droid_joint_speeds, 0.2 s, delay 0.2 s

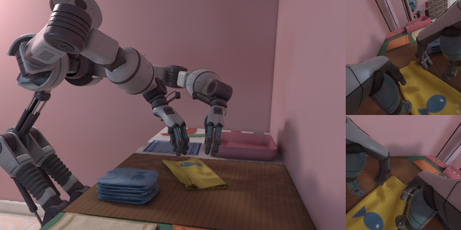R joints -39 136 54 122 54 -85 139, 704 -216 97, 15 7 -99, 61 -79 4, 44, tips 21 26 153, 30 90 154, 6 90 154. L joints 116 18 -92 74 108 -50 -22, 809 -159 96, -14 -9 -99, -31 95 -5, 43, tips 21 -26 153, 29 -90 155, 5 -90 155. Torso joints 358. Base. Camera 995 -1433 401, -25 96 -14, 97 26 3

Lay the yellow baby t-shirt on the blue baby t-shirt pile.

[-0.10, 0.05, -0.05, -0.05, -0.10, 0.05, 0.08, 0.63, 0.000, 0.000, 0.000, 0.000, 0.000, 0.000, 0.000, 0.000, 0.000, -0.07, 0.00, -0.02, -0.02, -0.03, 0.06, -0.02, 0.64, 0.000, 0.000, 0.000, 0.000, 0.000, 0.000, 0.000, 0.000, 0.000, -0.003, 0.000, 0.000, 0.00]
